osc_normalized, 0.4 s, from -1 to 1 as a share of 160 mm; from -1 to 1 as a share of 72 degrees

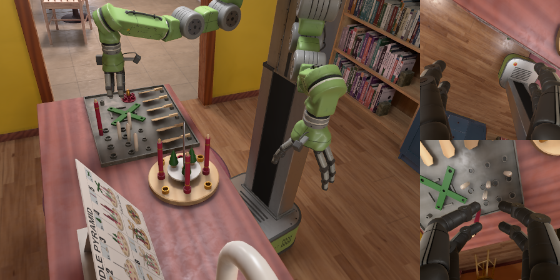R 590 -137 226, 0 0 -100, 47 88 0, 26, tips 18 -21 146, 18 21 147, -18 21 146, -18 -21 146. L 332 498 237, 1 0 -100, 27 -96 0, 126, tips 18 74 147, 18 -74 147, -18 -74 147, -18 74 147. Base. Camera 965 945 879, -47 -64 -61, -83 56 4

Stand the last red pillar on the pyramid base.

[0.181, -0.332, -0.049, 0.004, 0.001, -0.113, 0.59, 0.000, 0.000, 0.000, 0.000, 0.000, 0.000, 0.000, 0.000, 0.000, 0.000, 0.000, 0.000, 0.000, 0.000, 0.000, 0.000, 0.000, 0.000, -1.00, 0.000, 0.000, 0.000, 0.000, 0.000, 0.000, 0.000, 0.000, 0.000, 0.000, 0.000, 0.000, 0.000, 0.000, 0.000]
